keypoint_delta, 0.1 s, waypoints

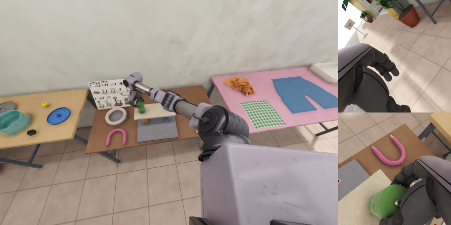R -239 713 568, 34 94 6, -86 33 -39, 53, tips 15 12 124, 23 80 125, 5 81 125, -12 41 58, -27 38 53. L -348 723 -426, -17 97 -17, 98 15 -14, 54, tips 16 -12 124, 24 -81 126, 5 -81 125, -11 -40 66, -27 -37 59. Base. Head -84 56. Camera 1701, 0 83 56, 100 0 0

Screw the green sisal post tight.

R500500520493504430507496493t504539490i498478496m500478494r500501499l500501499 L499500500501500500501500501t500501500i500499500m500500500r500500500l500500500 B501500499 E501500
